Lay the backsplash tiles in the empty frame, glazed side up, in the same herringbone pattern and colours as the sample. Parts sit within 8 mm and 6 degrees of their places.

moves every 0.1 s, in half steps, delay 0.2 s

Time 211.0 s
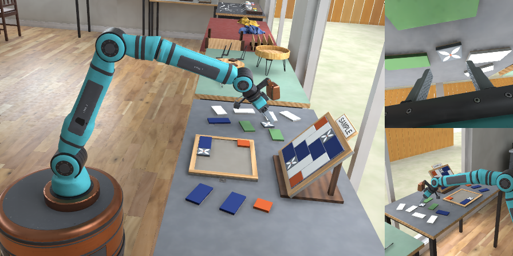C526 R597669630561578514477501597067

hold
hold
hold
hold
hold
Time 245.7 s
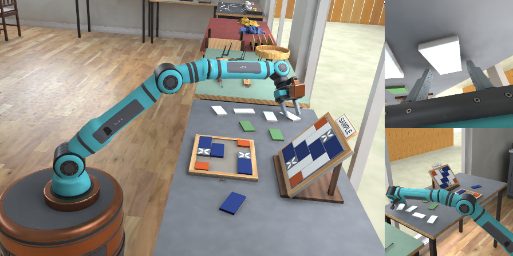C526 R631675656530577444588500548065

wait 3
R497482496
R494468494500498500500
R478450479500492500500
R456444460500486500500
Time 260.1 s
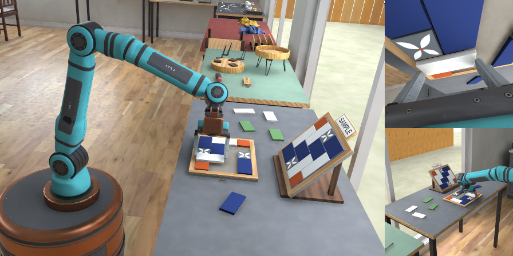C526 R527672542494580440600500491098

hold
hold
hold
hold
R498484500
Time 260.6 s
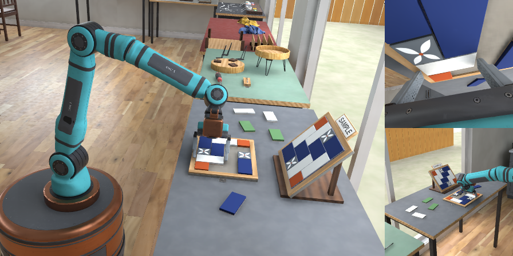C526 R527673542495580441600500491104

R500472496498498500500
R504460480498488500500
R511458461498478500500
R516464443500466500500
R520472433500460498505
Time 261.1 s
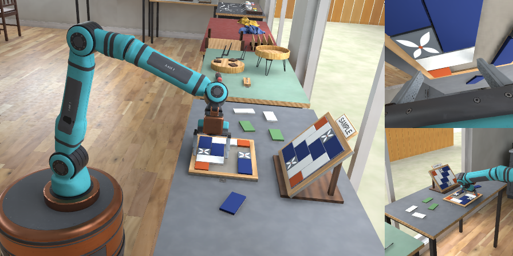C526 R528670541495580440600500493104

R519480428498456498500
R522482428496456498500
R521486428496456499500
R522490427498456500500
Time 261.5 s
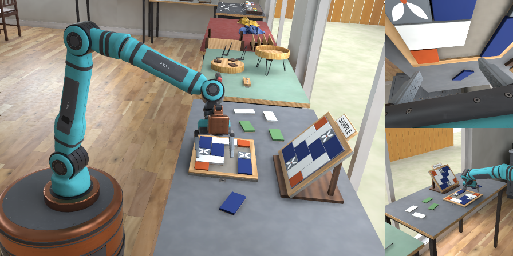C526 R531665528511580441598500518109

R521494427498456499500
R520496427499456497500
R520498426497456497500
R520500427497456496500
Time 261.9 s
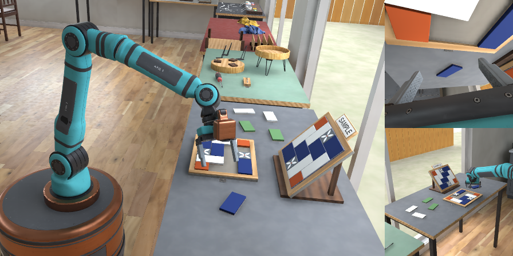C526 R536664515526579445590501544109

R520502425497456498500
R520502426498456499500
R521504424498456499500
R521510424499456499500
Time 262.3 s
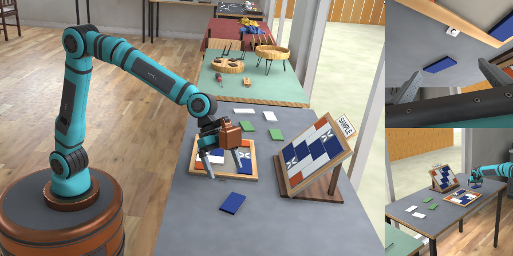C526 R540664502541579453575500566109

R521512428499458499500
R518518436499464498500
R514518451499474498500
R509520466499482498500
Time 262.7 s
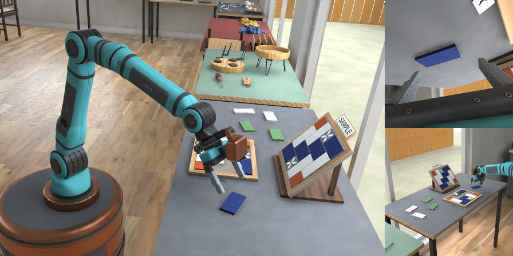C526 R543666490550578464558500581109

R503512482
hold
hold
hold
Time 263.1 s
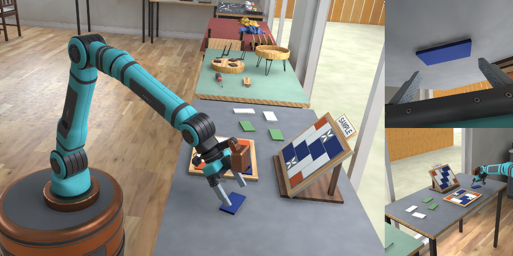C526 R545670483555578470547500588109

hold
R499510503
R499524503
R497530504
R496524502
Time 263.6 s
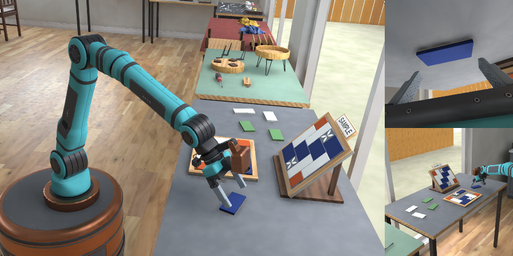C526 R545670483555578470547500588109

R496512502
hold
R499500503
R499498503500500500480
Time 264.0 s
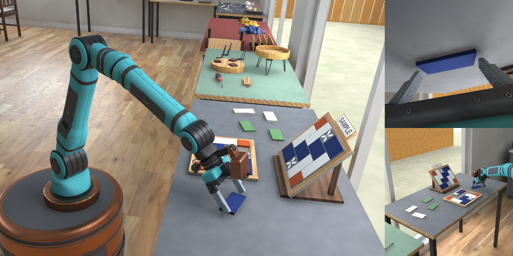C526 R545676483555578470547500588109

hold
R498496501
hold
hold
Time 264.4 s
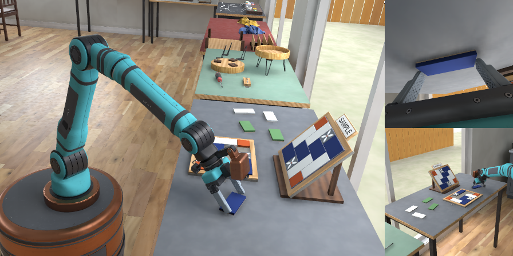C526 R545676483555578470547500588098

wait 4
R497494504
hold
hold
hold
R498482501
R498468505
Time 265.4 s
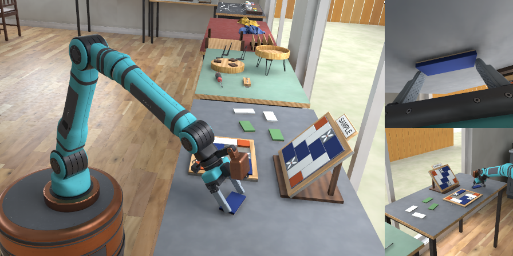C526 R545676483555578470547500588098

R500448525500496500500
R501438554499490498500
R504440588499484498500
R507452615500478500500
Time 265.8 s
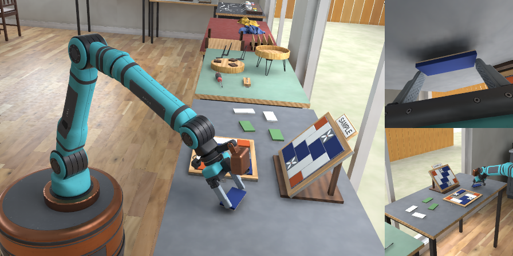C526 R545671485555578471546500589098

R507466630500476500500
R507480637500474500500
R505488640502474499500
R507496640502474499500
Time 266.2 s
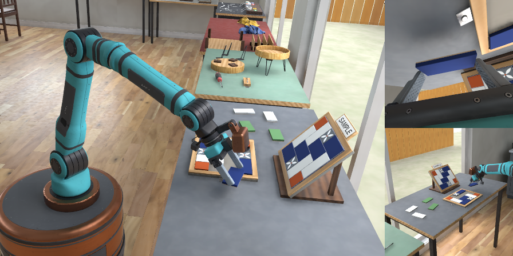C526 R547663504559578478535500594098

R507504640502476499500
R507510637500476500500
R504518626500478500500
R503522609500482500500
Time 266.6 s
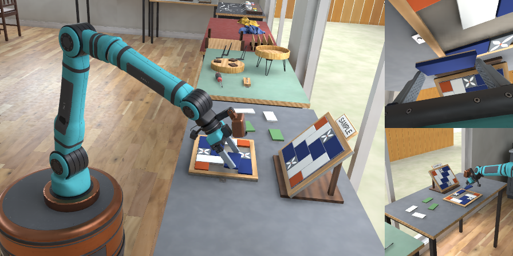C526 R548663528562578487521500598098

R503524581502488500500
R501524554502492500500
R499514528
R499504512500498500500
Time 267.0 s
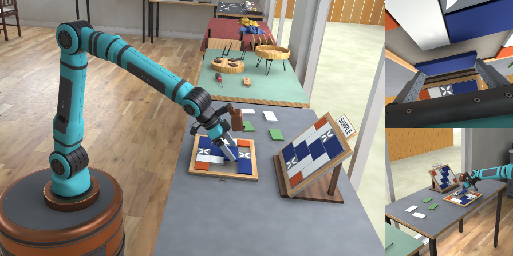C526 R549667546563578493511500599098

hold
hold
hold
R498504502
